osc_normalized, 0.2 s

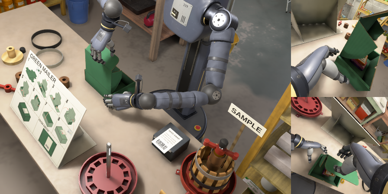R 574 42 268, -31 -3 -95, 95 8 -31, 35, tips 15 22 124, 22 72 125, 4 72 125, -12 72 122, -27 75 109. L 548 97 65, -37 -69 -62, -91 40 10, 96, tips 15 12 123, 21 -105 124, 4 -106 126, -13 -107 122, -27 -101 104. Base. Camera 1146 917 1140, -47 -50 -73, -79 61 10

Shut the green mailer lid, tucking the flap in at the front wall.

[-0.030, -0.005, -0.073, 0.003, -0.048, 0.000, 0.26, 0.000, 0.000, 0.000, 0.000, 0.000, 0.000, 0.000, 0.000, 0.000, 0.000, 0.000, 0.000, 0.000, 0.000, 0.000, -0.038, -0.061, -0.026, 0.005, 0.001, -0.008, -1.00, 0.000, 0.000, 0.000, 0.000, 0.000, 0.000, 0.000, 0.000, 0.000, 0.000, 0.000, 0.000, 0.000, 0.000, 0.000, 0.000, 0.000, 0.000]
